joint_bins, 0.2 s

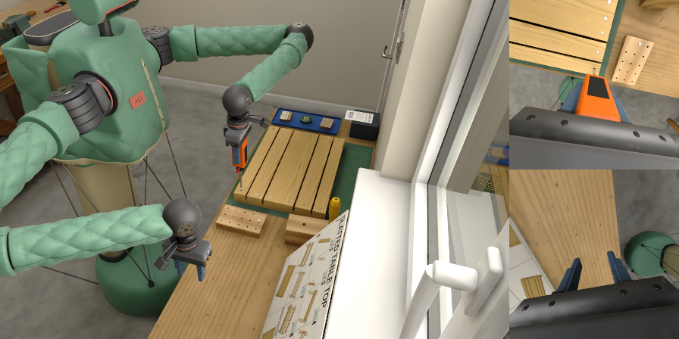R joints 105 88 -110 127 -94 85 -51, 546 -499 132, 0 0 -100, -100 -1 0, 48. L joints 93 25 -91 126 91 -89 102, 524 -66 193, 2 0 -100, 0 -100 0, 42. Torso joints 599. Base. Camera 903 -1049 1009, -24 73 -64, 95 32 0

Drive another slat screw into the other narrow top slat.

128 128 128 128 128 128 128 110 128 128 128 128 128 128 128 74 128 128 128 128
